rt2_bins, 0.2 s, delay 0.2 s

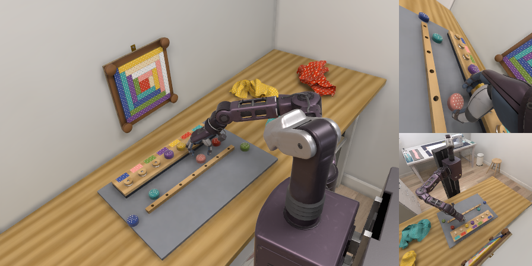R 520 -316 53, 1 0 -100, 89 45 1, 47, tips 13 9 104, 20 69 105, 5 69 105, -9 34 55, -18 33 49. Base. Camera -37 399 881, 47 -62 -63, -83 -55 -9

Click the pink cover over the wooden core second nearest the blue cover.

0 128 127 121 128 128 128 104 128 128 128 128 128 128 128 128 128 128 128 128 128 128 128 128 128 128
